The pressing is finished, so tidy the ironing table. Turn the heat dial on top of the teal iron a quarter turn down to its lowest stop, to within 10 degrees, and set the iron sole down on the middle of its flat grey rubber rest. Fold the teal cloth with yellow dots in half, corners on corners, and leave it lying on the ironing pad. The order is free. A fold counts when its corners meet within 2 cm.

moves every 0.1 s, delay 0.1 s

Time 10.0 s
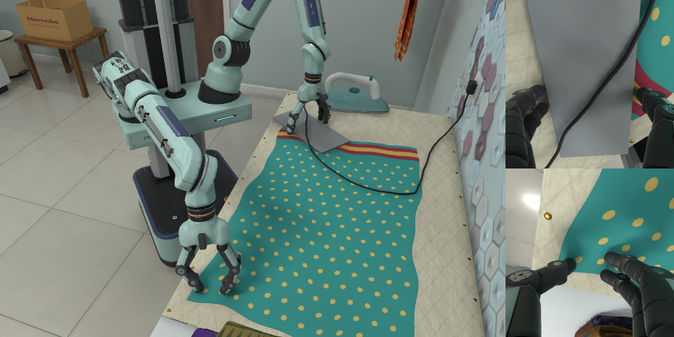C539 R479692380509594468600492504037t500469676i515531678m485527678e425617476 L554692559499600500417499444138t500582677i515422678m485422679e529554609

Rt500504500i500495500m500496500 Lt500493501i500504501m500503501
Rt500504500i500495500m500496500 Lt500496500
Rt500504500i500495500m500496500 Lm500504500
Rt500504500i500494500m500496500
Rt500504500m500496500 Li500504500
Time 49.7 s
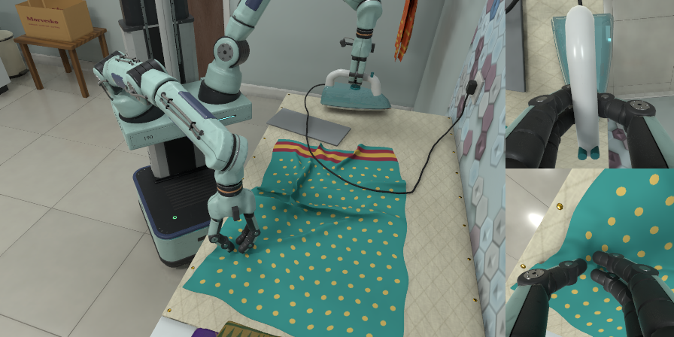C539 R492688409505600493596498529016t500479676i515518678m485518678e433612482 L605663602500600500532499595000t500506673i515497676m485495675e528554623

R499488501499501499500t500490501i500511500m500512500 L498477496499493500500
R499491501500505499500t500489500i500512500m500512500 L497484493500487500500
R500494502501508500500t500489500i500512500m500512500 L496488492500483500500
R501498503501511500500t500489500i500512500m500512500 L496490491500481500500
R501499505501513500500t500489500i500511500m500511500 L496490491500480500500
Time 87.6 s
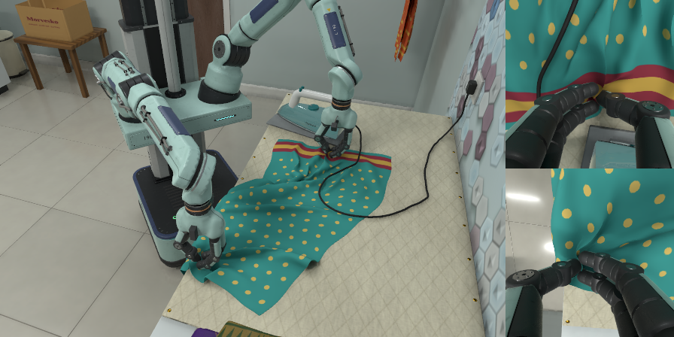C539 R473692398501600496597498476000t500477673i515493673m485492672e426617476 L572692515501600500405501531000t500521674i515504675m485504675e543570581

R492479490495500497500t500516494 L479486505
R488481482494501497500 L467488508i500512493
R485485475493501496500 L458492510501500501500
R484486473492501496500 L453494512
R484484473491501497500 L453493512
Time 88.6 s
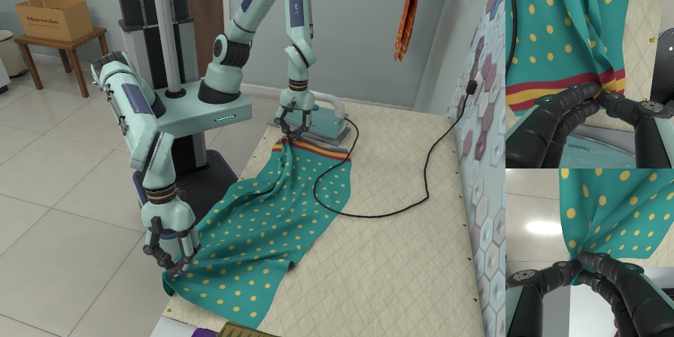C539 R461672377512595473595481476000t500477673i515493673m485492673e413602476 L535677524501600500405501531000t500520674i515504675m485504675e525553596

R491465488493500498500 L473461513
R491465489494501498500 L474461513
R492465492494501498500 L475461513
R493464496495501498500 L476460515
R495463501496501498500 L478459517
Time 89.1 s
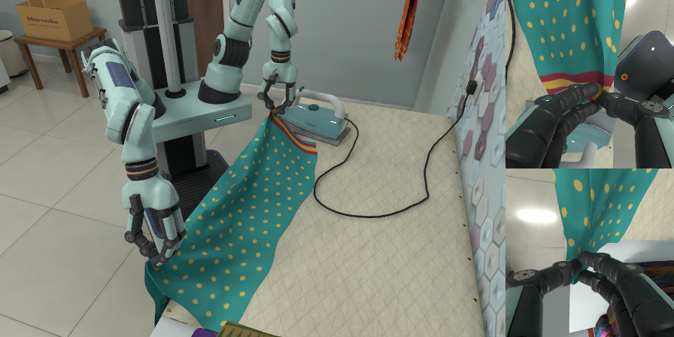C539 R457653372515591462594475477000t500477673i515493673m485492673e408594478 L521656531501600500405501531000t500520674i515504675m485504675e516547612

R497462504497501499500 L479459518
R498462507497501499500 L480459518
R498461508498502499500 L481459518
R498461508498502498500 L481460518
R499469506498501499500 L484466515
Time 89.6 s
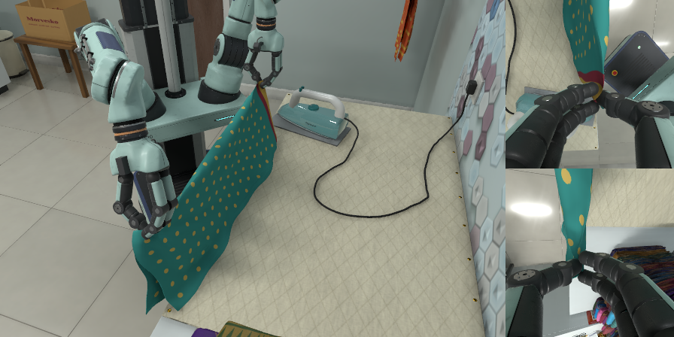C539 R455633374517589458593471476000t500477673i515493673m485492673e406584484 L510635540500600500405501531000t500520674i515504675m485504675e508546629

R499477504498500499500 L488475511
R500488502 L494487505
L499496502
R500500499
hold
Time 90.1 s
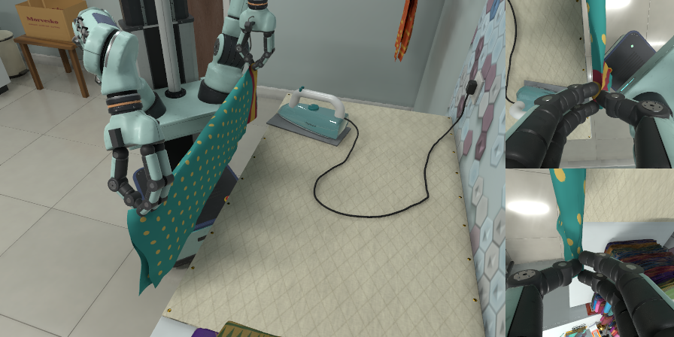C539 R455625376518588456592469476000t500477673i515493673m485492673e405582485 L506626544500600500405500531000t500520674i515504675m485504675e507546632

hold
hold
hold
hold
hold
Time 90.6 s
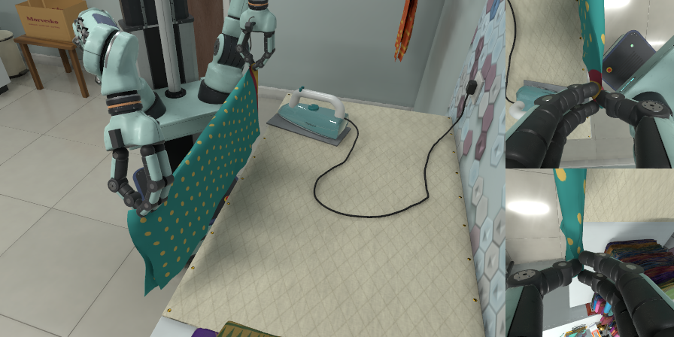C539 R455625376518588456592469476000t500477673i515493673m485492673e406582485 L506626544500600501405500531000t500520674i515504675m485504675e507546632

hold
hold
hold
hold
hold
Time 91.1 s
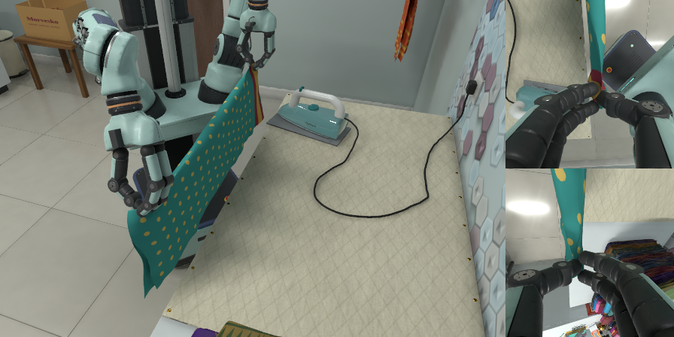C539 R455625376518588456592469476000t500477673i515493673m485492673e406582485 L506626544500600501405500531000t500520674i515504675m485504675e507546632

hold
hold
hold
hold
hold
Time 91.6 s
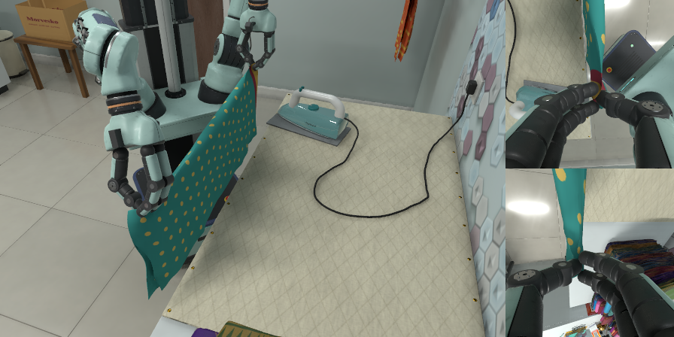C539 R455625376518588456592469476000t500477673i515493673m485492673e406582485 L506626544500600501405500531000t500520674i515504675m485504675e507546632

hold
hold
hold
R504507499 L505507498
R510516497 L511516496
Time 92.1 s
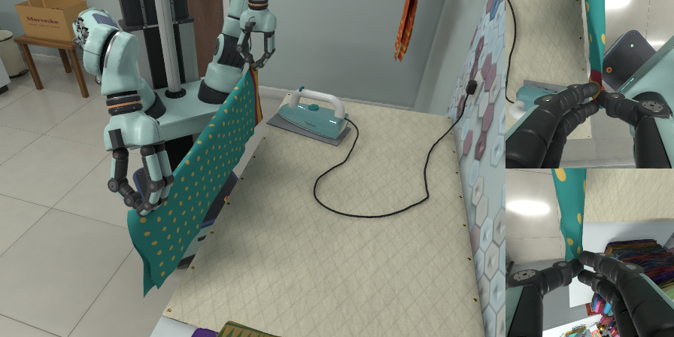C539 R455625376518588456592469476000t500477673i515493673m485492673e406583485 L506626544500600500405500531000t500520674i515504675m485504675e507546632

R516526494501500500500 L517526494
R519531493501500499500 L521531493
R521533493500500498500 L524533492
R523532493498500498500 L525532492
R524530492497499498500 L526532492
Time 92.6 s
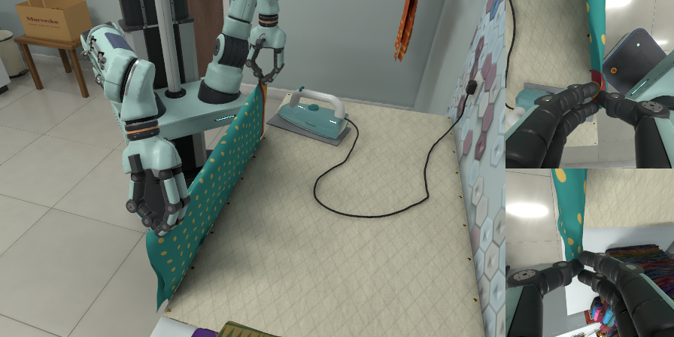C539 R464640373519588457592468476000t500477673i515493673m485492673e411591481 L516641541500600501405499531000t500520674i515504675m485504675e511546624

R524529492497499497500 L527532491
R524529492497500497500 L527531491
R525529492497500497500 L528530491
R525529492497499497500 L528531491
R525528492496499497500 L528531491
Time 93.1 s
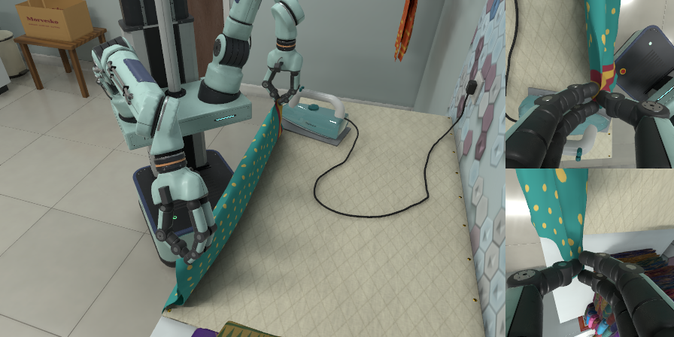C539 R477655369524585453590463478000t500477673i515493673m485492673e417600479 L530657536500600501405499531000t500520674i515504675m485504675e518548612

R525527492495500496500 L528530491
R526526492494500495500 L530529490
R526525491493499494500 L531528489
R527525491492499494500 L530528489
R527525492492499494500 L530527490
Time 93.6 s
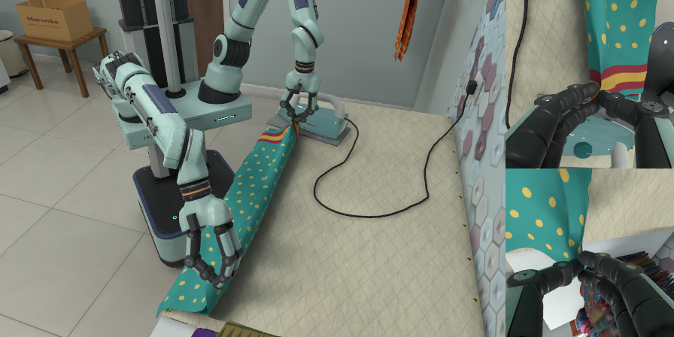C539 R491669365531578446587454483000t500477673i515493673m485492673e422609477 L546673531499600501405499531000t500520674i515504675m485504675e527553599

R527524492493499494500 L531527490499500499500
R526522491492499494500 L531524490e520516483
R526519491491499493500 L530521490
R526516492490499492500 L530516490
R524512492490500492500 L528512490
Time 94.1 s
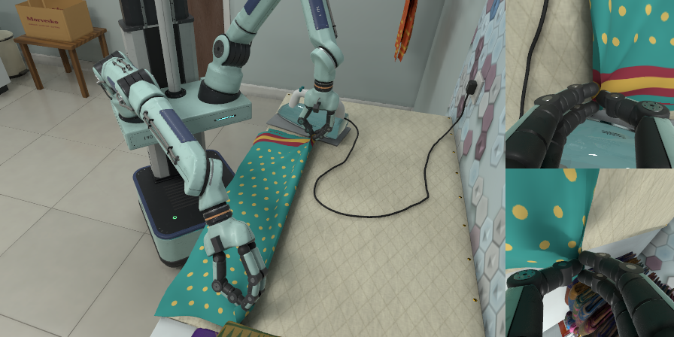C539 R505680361540566436581443491000t500477673i515493673m485492673e428620477 L561685526500600501405499531000t500520674i515504675m485504675e537562590

R520510494491500493500 L523509492
R515506495493499495500 L517506495
R507503497496499497500 L510503497
R502502498
hold
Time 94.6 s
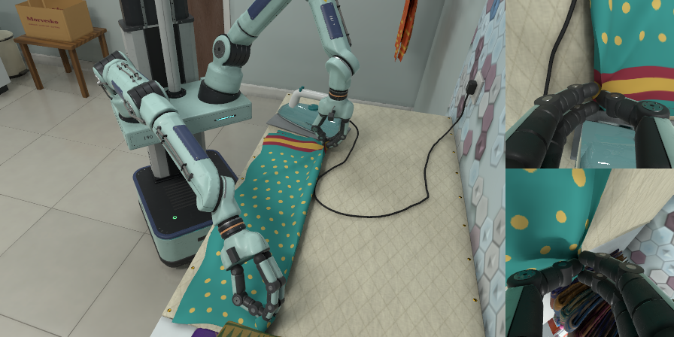C539 R514684358546555430576435499000t500477673i515493673m485492673e431626477 L571689523500600500405500531000t500520674i515504675m485504675e540565587

hold
hold
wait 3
Rt500512496i500497498m500498499 Lt500487495i500506496m500506496
Rt500503500i500515503m500516504 Lt500498499i500488501m500488501
Rt500494502i500524503m500533505 Lt500508502i500476503m500476503
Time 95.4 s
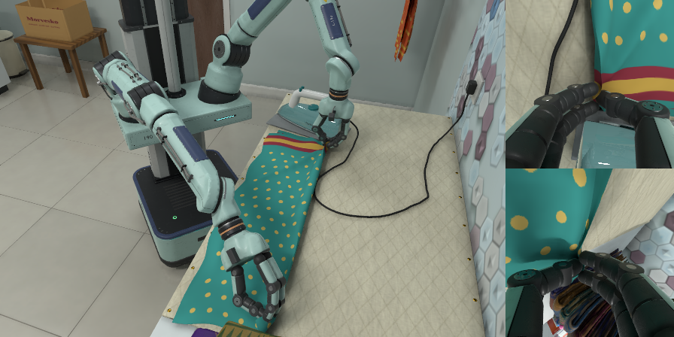C539 R514684358546555430576435499000t500479674i515496674m485496674e431626477 L571689523500600500405500531000t500519674i515502675m485502674e540565587

Rt500490503i500531504m500529504 Lt500512503i500469503m500468503
Ri500526503m500524502 Li500475503m500475503
Ri500516502 Li500486501m500487501
hold
Ri500502500
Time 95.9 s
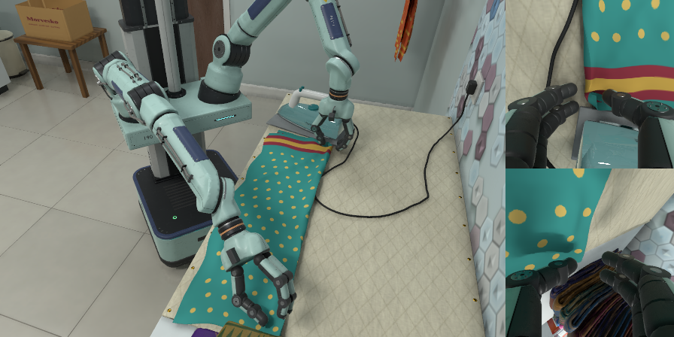C539 R514684358546555430576435499038t500469676i515529678m485529678e431626477 L571689523500600500405500531038t500531677i515470678m485471678e540565587

R500494500 L500495500
R500486500 L499488500
R498476501 L498479501
R496472502 L498474502
R489474504504504499500 L493474504500497500500
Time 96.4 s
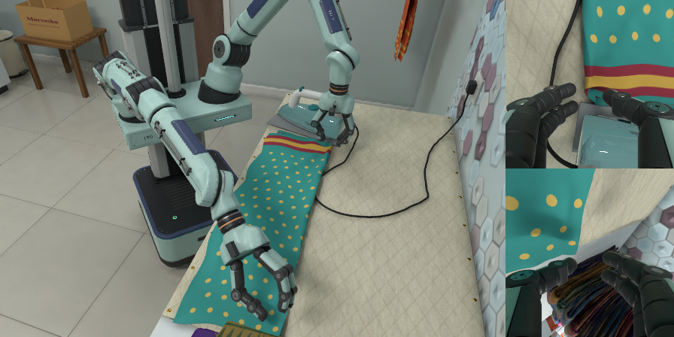C539 R513676358546554430576435499038t500469677i515529678m485530678e430620478 L570681523500600500405500531038t500531677i515470678m485471678e537562590

R481480506509508498500 L485478508500492500500
R474486507513511498500 L475484514500488500500
R469490509515513498500 L469488519500485500500
R467493510515513497500 L465490520500483500500
R466492510515513497500 L465490521500483501500
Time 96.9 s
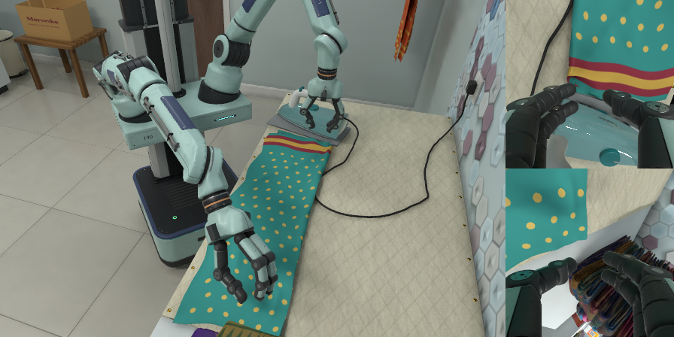C539 R499669362536567435570435471038t500469677i515529678m485530678e426606480 L557673531501600499400501509038t500531677i515470678m485471678e529554600

R465493509515513498500 L464491521501483501500
R466493509516514498500 L464491521501483501500
R466494510516514498500 L464491521500483500500
R465493510515513498500 L464491521500482500500
R465493509515513497500 L464491521501482501500
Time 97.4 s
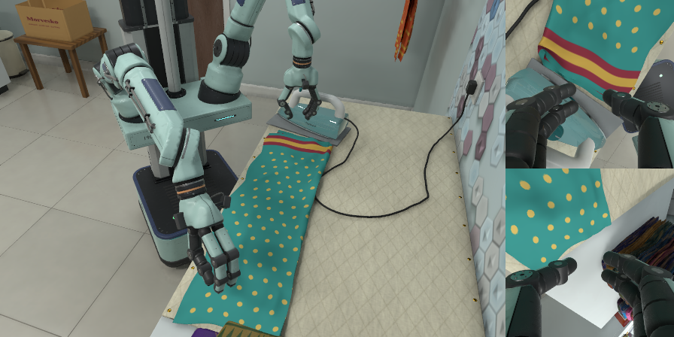C539 R479666368524583450554446436038t500469677i515529678m485530678e420600480 L536668542501600500403501475038t500531677i515470678m485471678e519549613

R466494508515513497500 L464491521501483501500
R471495507514512498500 L469492518500485501500
R477495506511509499500 L476494515500488501500
R486498504507505499500 L486497508501493501500
L494499503
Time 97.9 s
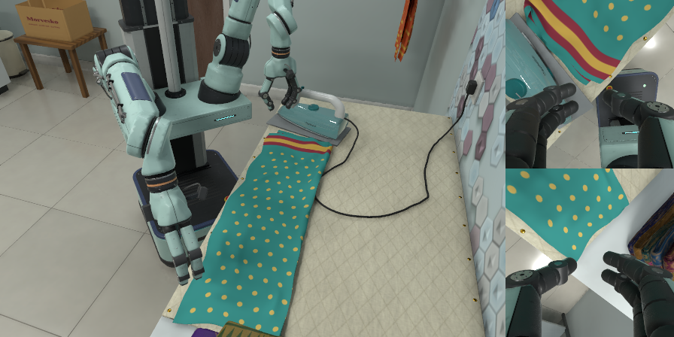C539 R467664371520591463541458419038t500469677i515529678m485530678e415601477 L523665550501600500411501455038t500531677i515470678m485471678e513547623

R498500500
L500500500500500500500
hold
hold
R502504498499500500500 L502503498500504500500
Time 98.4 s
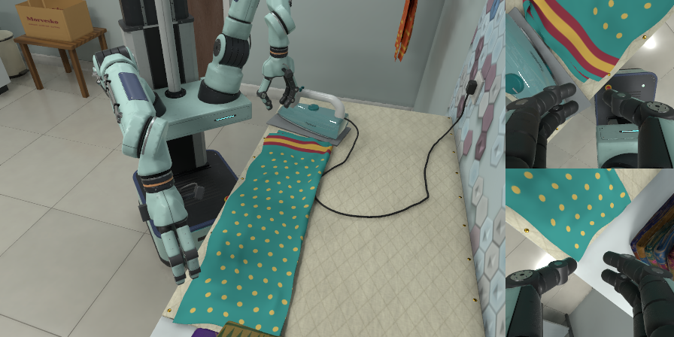C539 R466664371520591463541458419038t500469677i515529678m485530678e415601477 L523665550501600500411501455038t500531677i515470678m485471678e513547623

R504509496498500500500 L503506496500509500500
R506514494497499500500 L505510493500514500500
R507516493497499500500 L506512492500517500500
R508518493497499500500 L506514491500519500500
R508519492496498500500 L506514491500519500500
